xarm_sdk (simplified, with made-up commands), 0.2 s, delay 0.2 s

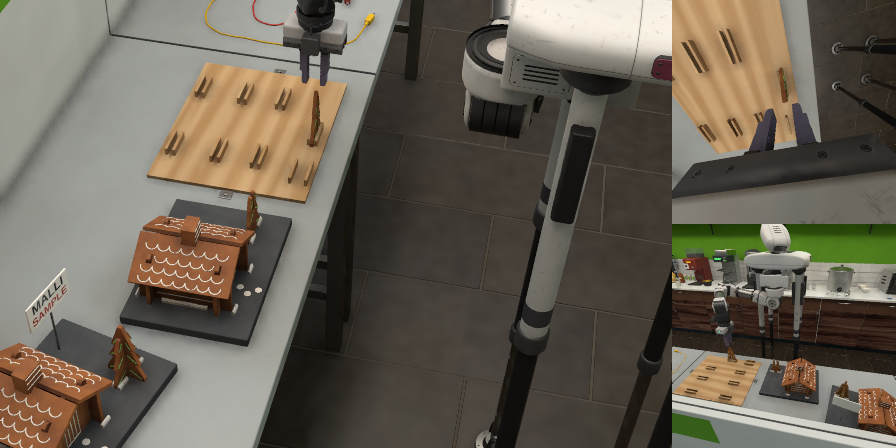R 596 -191 149, 0 1 -100, -100 -1 0, 24. Base. Camera 194 1469 1383, 15 -71 -69, -97 -23 3
arm.set_servo_cartesian([596.5, -191.2, 149.1, 179.9, 0.5, -89.2])
arm.set_gripper_position(186)
base.move(0.0, 0.0, 0.0)

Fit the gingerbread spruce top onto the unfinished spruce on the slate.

arm.set_servo_cartesian([595.8, -197.1, 138.9, 179.9, 0.3, -89.2])
base.move(-0.1, -0.3, 0.0)
